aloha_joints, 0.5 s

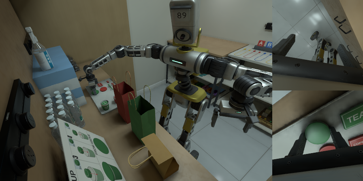R joints 92 61 -112 54 -77 74 -164, 486 -533 917, 0 0 -100, -41 -91 0, 61. L joints 105 95 -86 125 -80 106 -119, 291 395 1072, 0 0 -100, 50 -87 0, 110. Torso joints 446. Base. Camera 818 458 1574, -50 -65 -57, -74 66 -9
[1.830, 1.660, -1.508, 2.176, -1.404, 1.843, -2.080, 1.00, 1.608, 1.058, -1.956, 0.941, -1.341, 1.296, -2.867, 0.56, 0.446, 0.000, 0.000, 0.000]

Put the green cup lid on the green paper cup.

[1.829, 1.660, -1.508, 2.175, -1.404, 1.843, -2.081, 1.00, 1.753, 1.082, -1.929, 1.037, -1.395, 1.443, -2.787, 0.51, 0.446, 0.000, 0.000, 0.000]
